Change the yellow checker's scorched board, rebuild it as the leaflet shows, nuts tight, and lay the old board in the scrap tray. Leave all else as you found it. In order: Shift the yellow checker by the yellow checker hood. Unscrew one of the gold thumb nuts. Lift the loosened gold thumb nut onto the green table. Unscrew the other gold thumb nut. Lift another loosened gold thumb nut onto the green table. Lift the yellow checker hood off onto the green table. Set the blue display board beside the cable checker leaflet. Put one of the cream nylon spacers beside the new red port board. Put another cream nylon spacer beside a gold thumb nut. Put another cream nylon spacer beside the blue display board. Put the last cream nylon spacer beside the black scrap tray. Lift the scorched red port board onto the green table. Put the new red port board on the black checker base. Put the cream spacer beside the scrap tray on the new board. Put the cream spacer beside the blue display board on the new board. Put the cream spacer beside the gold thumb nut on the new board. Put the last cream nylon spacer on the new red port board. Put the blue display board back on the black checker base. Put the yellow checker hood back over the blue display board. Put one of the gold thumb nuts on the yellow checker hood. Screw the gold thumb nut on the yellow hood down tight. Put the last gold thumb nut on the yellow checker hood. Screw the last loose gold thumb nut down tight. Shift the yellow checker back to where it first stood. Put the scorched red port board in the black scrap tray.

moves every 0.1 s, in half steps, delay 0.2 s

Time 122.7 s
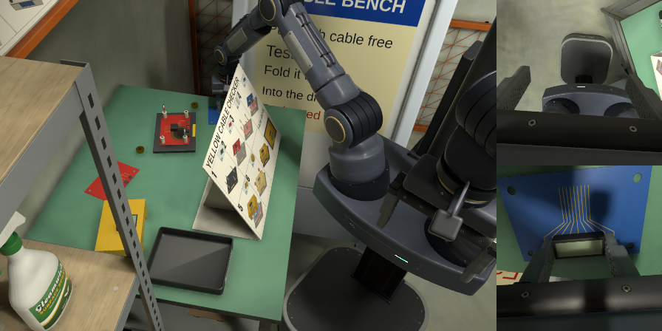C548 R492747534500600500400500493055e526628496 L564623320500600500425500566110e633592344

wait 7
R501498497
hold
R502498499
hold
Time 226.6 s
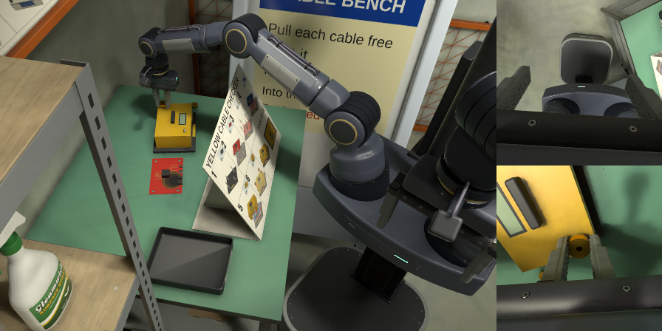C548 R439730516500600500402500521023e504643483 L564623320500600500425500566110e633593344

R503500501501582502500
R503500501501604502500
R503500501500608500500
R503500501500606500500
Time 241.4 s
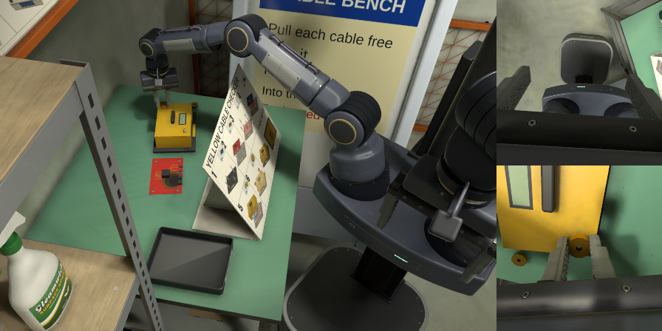C548 R439730516500600500400500504023e505644484 L564623320500600500425500566110e633592344

R503498501500616500500
R503498501500618500500
R503498501500618500500
R503498501500616500500
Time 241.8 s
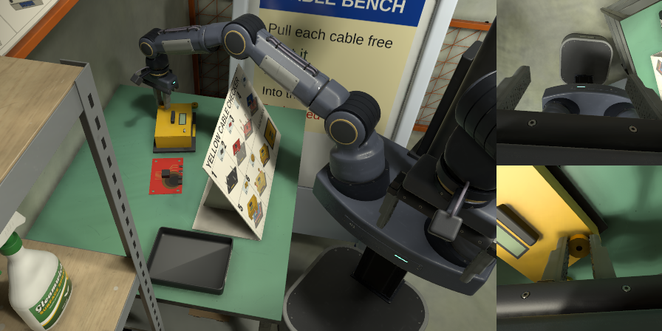C548 R439730516500600500429500570023e503643482 L564623320500600500425500566110e633592344

R503498501500616500500
R503498501502616499500
R503498501502616499500
R503498501501616502500
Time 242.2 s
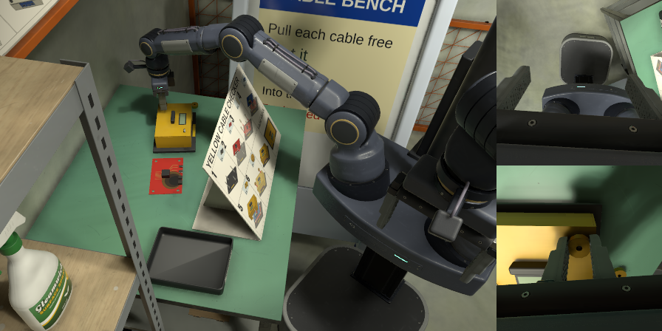C548 R439730516500600500515500599023e502643479 L564623320500600500425500566110e633592344

R503498501501614502500
R503498501500614500500
R503498501500614500500
R503498501502616499500
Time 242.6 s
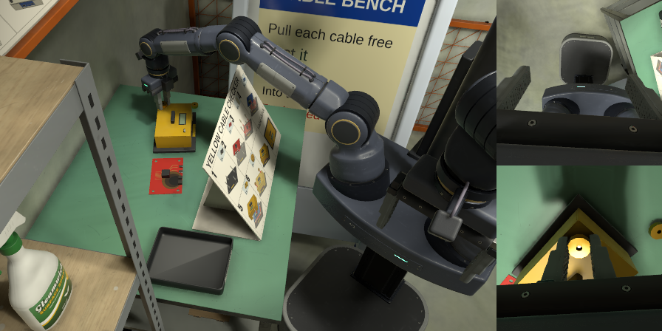C548 R439730516500600500583500556023e500643476 L564623320500600500425500566110e633592344

R503498501502618499500
R503498501500614500500
R503498501500614500500
R503498501500616500500
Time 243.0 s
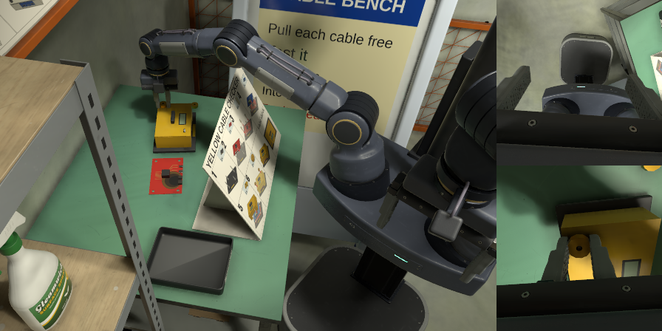C548 R439730516500600500597500476023e499644474 L564623320500600500425500566110e633592344

R503498501500618500500
R503498501500618500500
R503498501502616499500
R503498501502614499500
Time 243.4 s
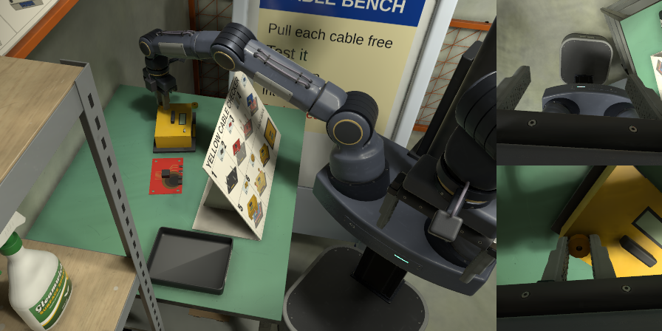C548 R439730516500600500555500417023e497645471 L564623320500600500425500566110e633592344

R503498501500608500500
R503498501500572500500
hold
hold
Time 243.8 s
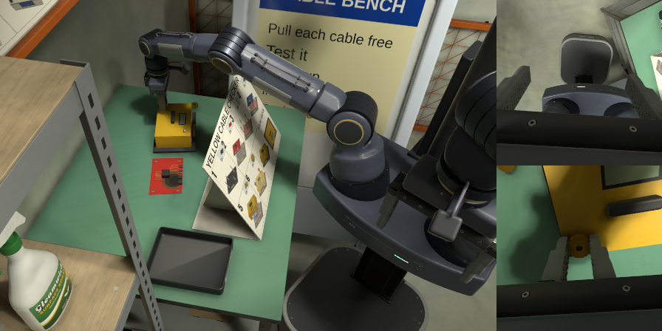C548 R439730516500600500488500401023e496646469 L564623320500600500425500566110e633592344

hold
R503496501500500500510
R503496501500500500509
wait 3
R504498498
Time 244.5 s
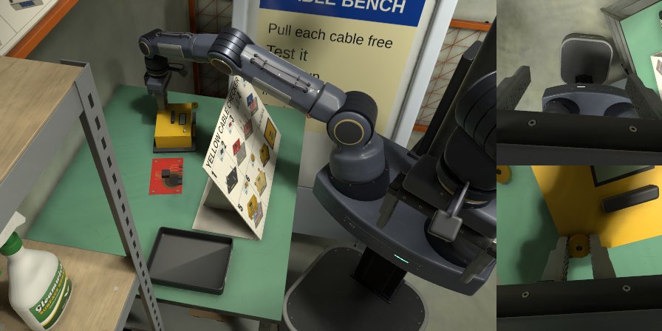C548 R439730516500600500486500401032e496646469 L563623320500600500425500566110e633592344

R504500498500476500500
R504498498500430500500
R503498501500396500500
R503498501500386500500
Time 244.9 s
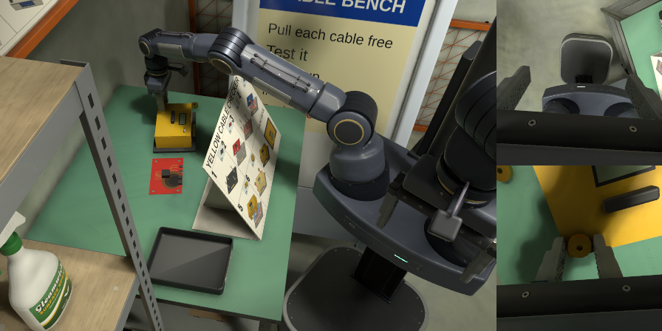C548 R439730516501600500508500400032e496645470 L563623320500600500425500566110e633592344

R503498501500384500500
R502498499498384501500
R502498499498384501500
R504498500500382500500
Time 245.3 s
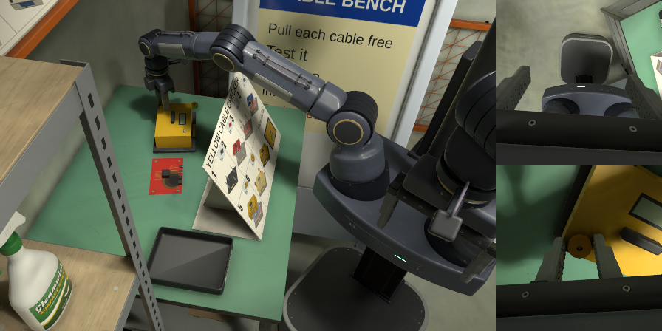C548 R439730516500600500579500438032e498644472 L564623320500600500425500566110e633592344

R504496498500386500500
R502496499500384500500
R503498501500384500500
R503498501500386500500
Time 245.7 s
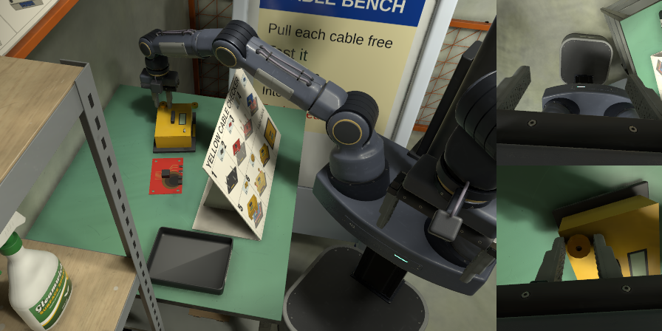C548 R439730516500600500600500507032e499643474 L564623320500600500425500566110e633592344

R503498501500382500500e510500522
R503498501500384500500
R503498501500382500500
R504498498500384500500
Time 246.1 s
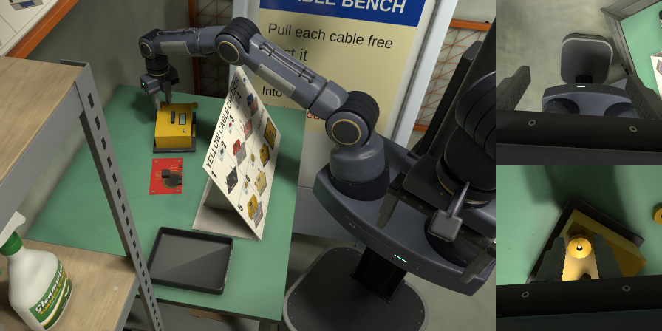C548 R439730516500600500561500579032e501643478 L563623320500600500425500566110e633592344

R504498498500384500500
R504498500500384500500
R503498501499382498500
R502496499499386498500
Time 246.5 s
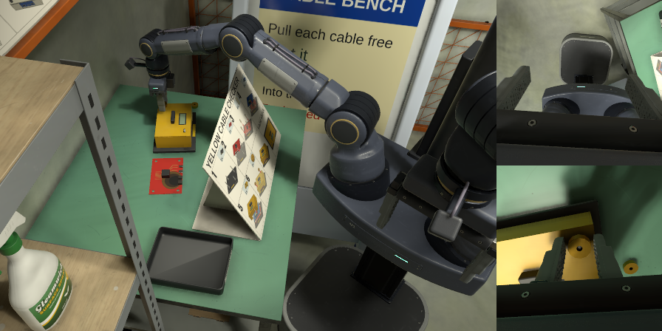C548 R439730516500600500483500598032e503642481 L564623320500600500425500566110e633592344

R502498499500386500500
R502498499498386501500
R503498501500382500500
R503498501500386500500
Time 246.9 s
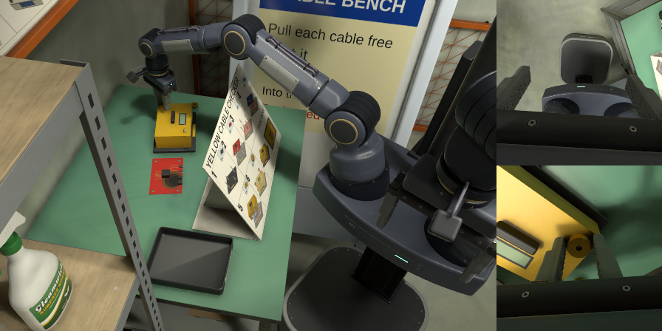C548 R439730516500600500410500544032e504643483 L564623320500600500425500566110e633592344

R504498498500384500500
R504498500498386501500
R503498501498408501500
R503498501500454500500
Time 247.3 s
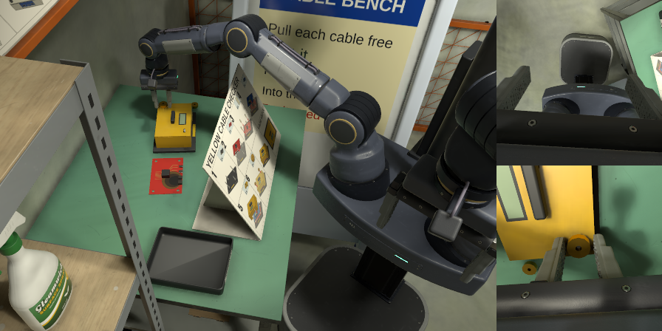C548 R439730516501600500404501473032e506644486 L564623320500600500425500566110e633592344

hold
R502496499
R502496499501500502468
hold
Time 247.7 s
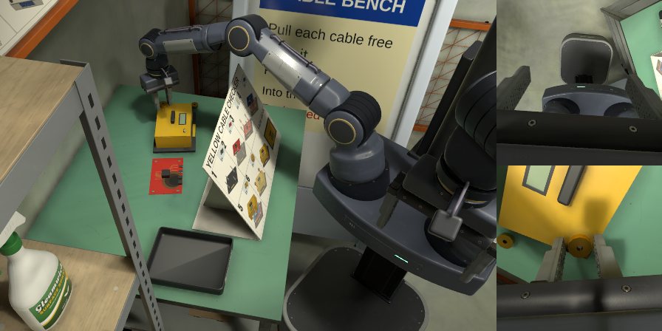C548 R439730516501600500417501445032e506644486 L564623320500600500425500566110e633592344

hold
hold
hold
hold
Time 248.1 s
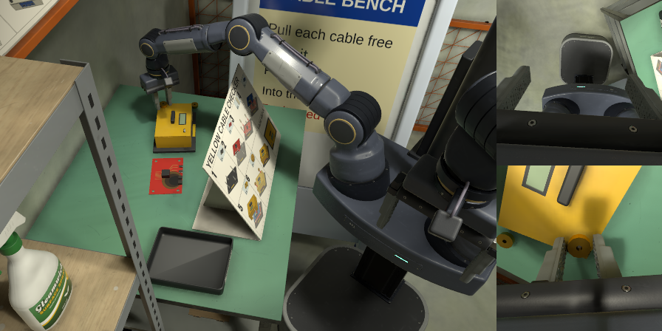C548 R439730516500600500417500445024e506644486 L564623320500600500425500566110e633592344

R503498501498526501500
R503498501498570501500
R503498501500602500500
R503498501500614500500
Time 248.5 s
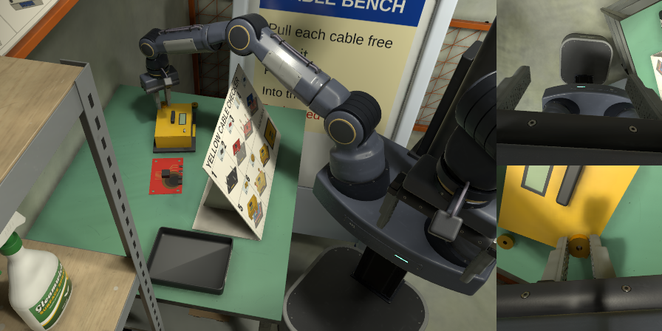C548 R439730516500600500407500464023e506644486 L564623320500600500425500566110e633592344

R503498501500616500500
R503498501500614500500
R503498501500616500500
R503498501500616500500
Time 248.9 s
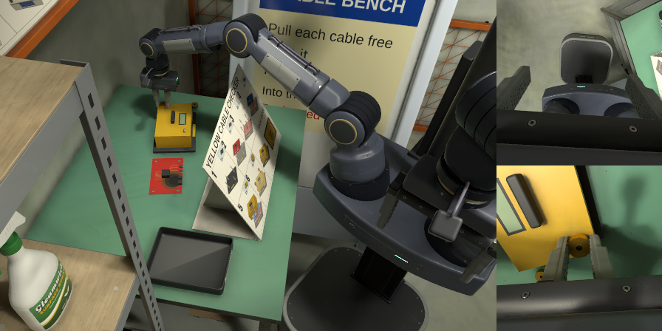C548 R439730516500600500406500535023e504643483 L564623320500600500425500566110e633592344

R503498501500614500500
R503498501500616500500
R503498501500614500500
R503498501500616500500
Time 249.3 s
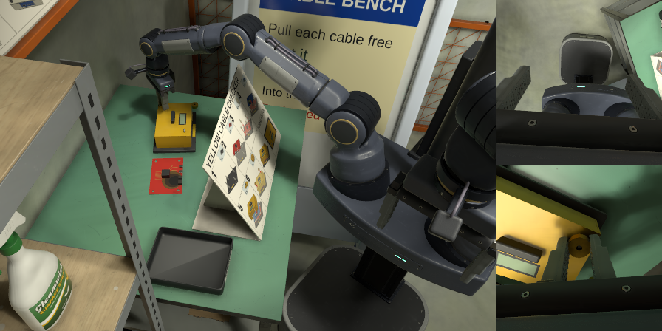C548 R439730516500600500463500593023e503643480 L564623320500600500425500566110e633592344

R503498501500616500500
R503498501500614500500
R503498501500618500500
R503498501500616500500
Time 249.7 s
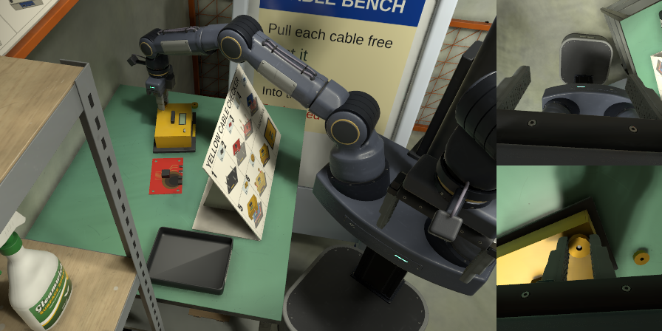C548 R439730516500600500545500590023e501643477 L564623320500600500425500566110e633592344

R503498501500616500500
R503498501500616500500
R503498501500618500500
R503498501500616500500
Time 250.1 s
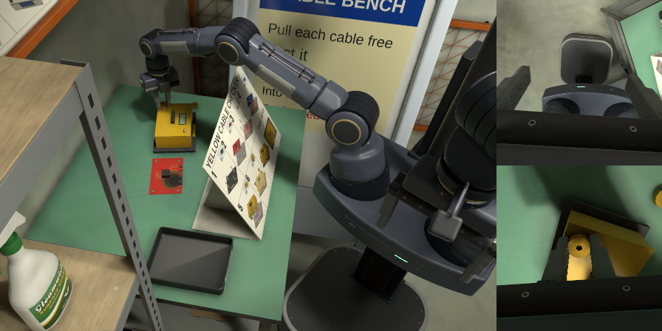C548 R439730516500600500599500517023e499643475 L564623320500600500425500566110e633592344

R503498501500614500500
R503498501500614500500
R503498501500618500500
R503498501500616500500
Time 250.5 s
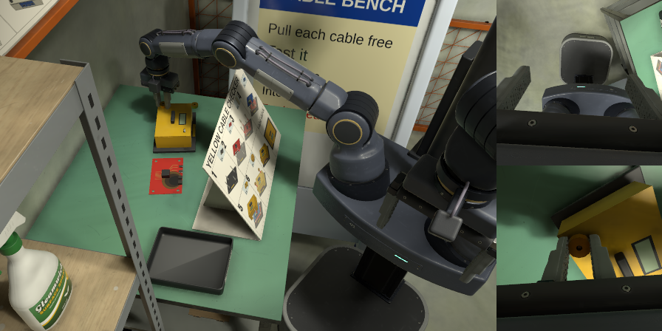C548 R439730516500600500579500438023e498644472 L564623320500600500425500566110e633592344

R503498501500616500500
R503498501500614500500
R503498501500590500500
R503498501500548500500
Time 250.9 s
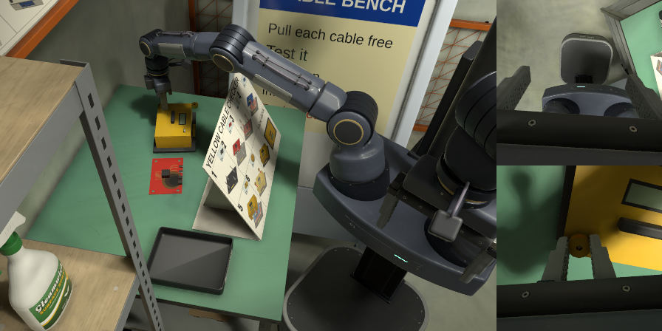C548 R439730516500600500507500400023e496645470 L564623320500600500425500566110e633592344

hold
hold
R503498501500500500510
R503498501500500500509
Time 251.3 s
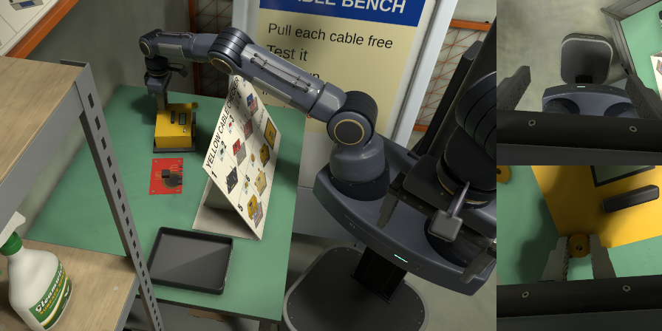C548 R439730516500600500486500401023e496645469 L564623320500600500425500566110e633592344

hold
hold
R504498498500492500500
R504498498500454500500
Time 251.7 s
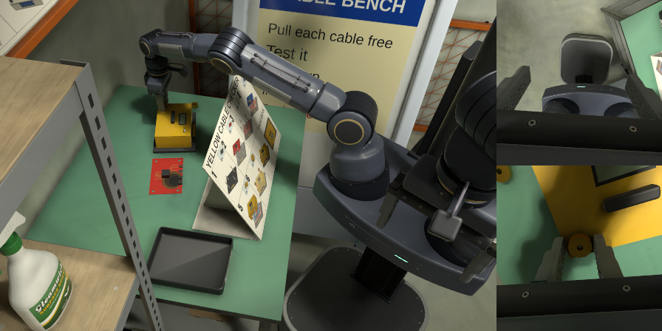C548 R439731516500600500486500401032e496646469 L563623320500600500425500566110e633592344

R502498499500412500500
R503498501500388500500
R503498501500384500500
R504498498500384500500
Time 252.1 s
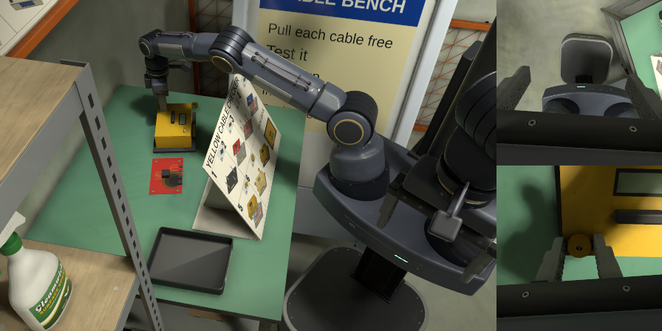C548 R439731516500600500547500412032e497645471 L564623320500600500425500566110e633592344

R504498498500384500500
R503496501500386500500
R503496501500382500500
R502498499500382500500
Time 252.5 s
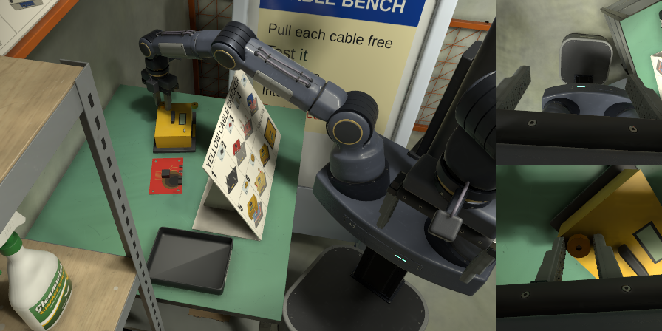C548 R439731516500600500594500465032e498644473 L564623320500600500425500566110e633592344

R502498499499386498500
R504498500499386498500
R503498501500384500500
R503498501498384501500
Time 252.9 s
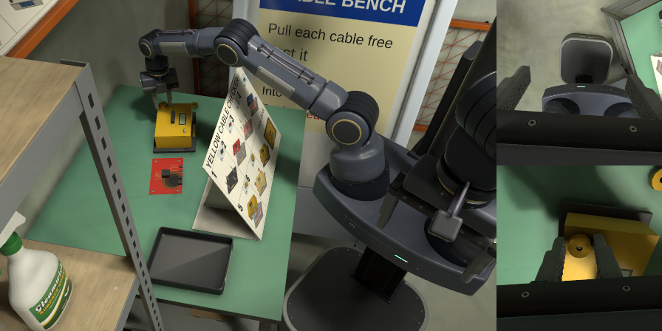C548 R439731516500600500588500547032e500643475 L564623320500600500425500566110e633592344

R502498499500386500500
R504498498500382500500
R504498500500382500500
R504498500500386500500
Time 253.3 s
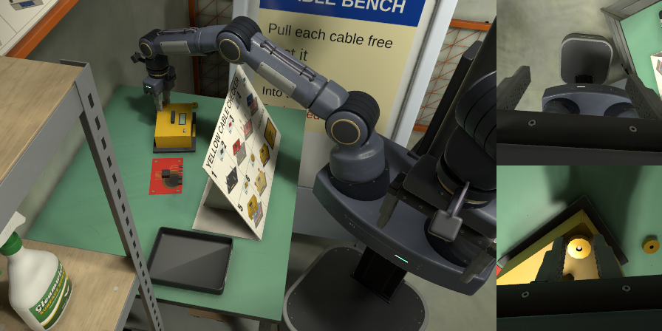C548 R439731516500600500524500597032e501643478 L564623320500600500425500566110e633592344

R502498499500386500500
R502496499500386500500e509506520
R503498501500386500500
R504498503500382500500
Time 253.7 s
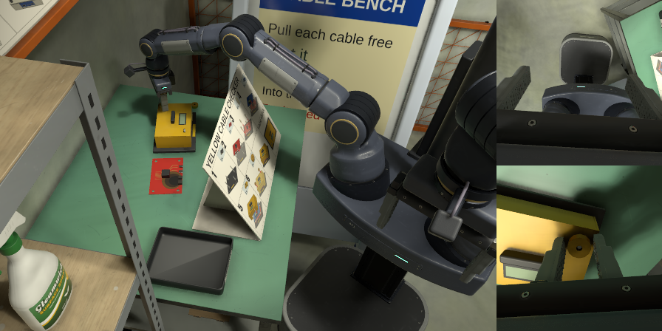C548 R439731516500600500436500577032e503643481 L563623320500600500425500566110e633592344

R502498499500382500500
R502498499500384500500
R502498499500386500500
R503498501500386500500
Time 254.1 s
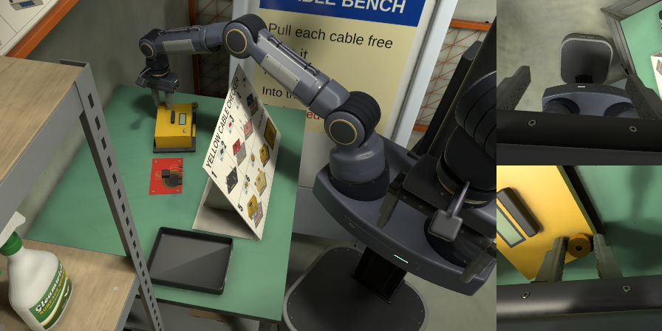C548 R439731516500600500401500513032e505644484 L564623320500600500425500566110e633593344

R504498500500394500500
R504498500500428500500
hold
hold
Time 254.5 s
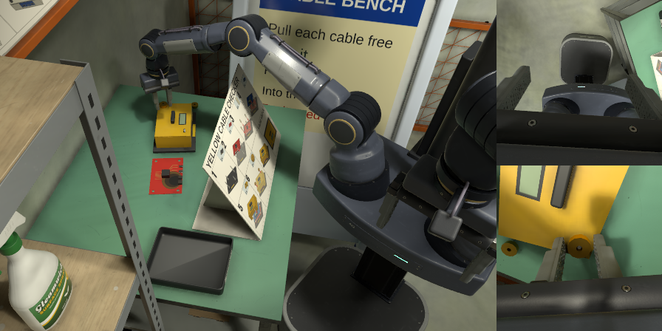C548 R439731516500600500417500445032e506644486 L564623320500600500425500566110e633593344

R503496501498500501468
hold
hold
hold
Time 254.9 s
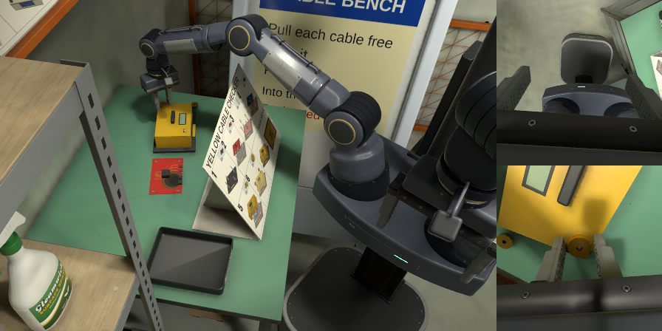C548 R439730516500600500417500444032e506644486 L564623320500600500425500566110e633593344

R502498499
hold
R503498501502508499500
R503498501502546499500
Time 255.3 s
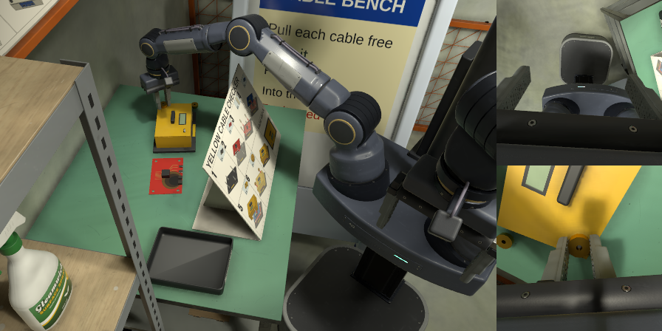C548 R439730516500600499417500444023e506644486 L564623320500600500425500566110e633593344

R503498501500586500500
R502498499500606500500
R502498499500610500500
R502498499500610500500
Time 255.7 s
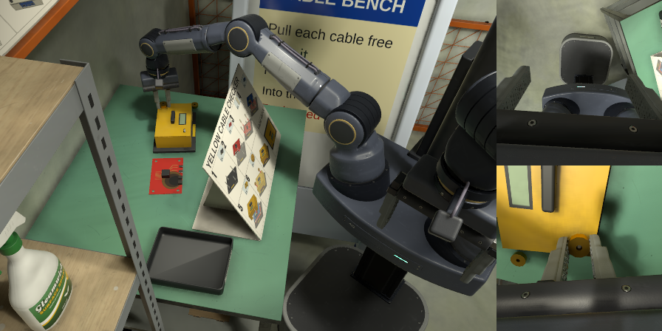C548 R439730516500600500400500503023e505644485 L564623320500600500425500566110e633593344

R502498499500610500500
R502498499500610500500
R502498499500612500500
R503498501500610500500
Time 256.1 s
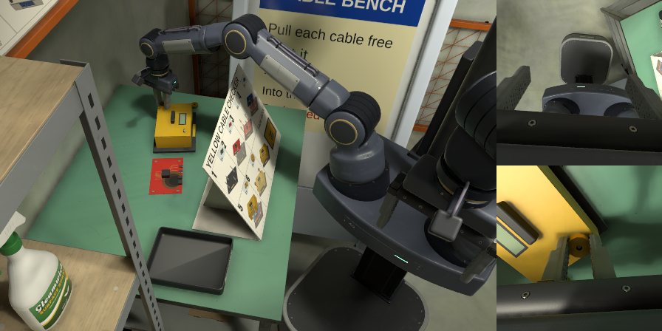C548 R439730516500600500432500573023e504643482 L564623320500600500425500566110e633593344

R503498501500612500500
R503498501500610500500
R503498501502614499500
R502498499502612499500
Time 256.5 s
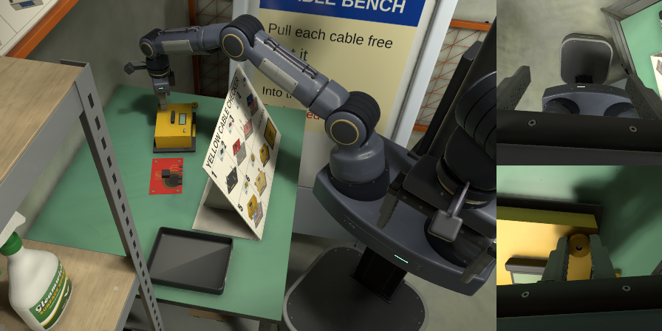C548 R439731516500600500506500600023e502643480 L564623320500600500425500566110e633593344

R502498499500612500500
R503498501500610500500
R503498501500610500500
R503498501500612500500
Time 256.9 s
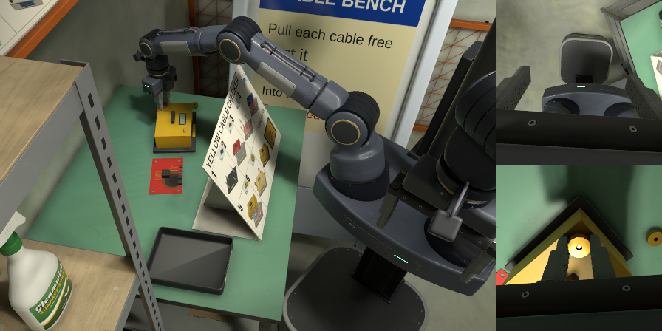C548 R439731516500600500576500565023e501643477 L564623320500600500425500566110e633593344

R503498501500614500500
R503498501502612499500
R503498501502612499500
R503498501500614500500
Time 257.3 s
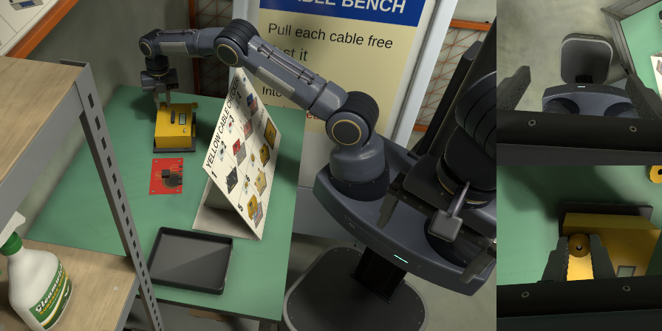C548 R439731516500600500600500500023e499644474 L564623320500600500425500566110e633593344

R503498501500614500500
R503498501502612499500
R503498501502606499500
R503498501501568502500
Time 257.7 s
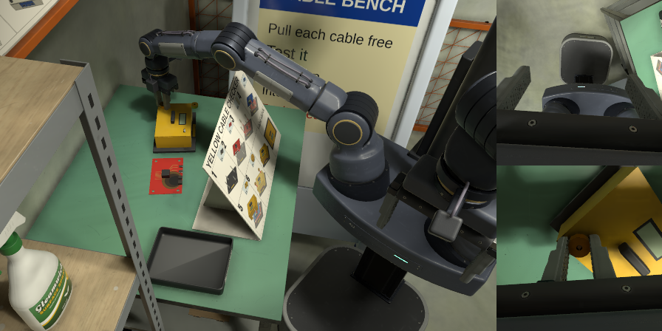C548 R439731516500600500569499428023e498645472 L564623320500600500425500566110e633593344

R503498501501528502500
hold
hold
R503498501500504500514
